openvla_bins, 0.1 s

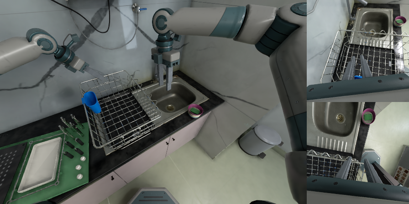R 57 -84 551, 7 76 65, 58 50 -64, 46. L -300 -142 622, 36 28 89, 75 48 -45, 18. Base. Head 0 46. Camera 1530, 0 -69 -72

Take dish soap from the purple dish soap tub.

127 128 127 128 128 128 91 127 128 128 128 128 128 35 129 127 128 128 128
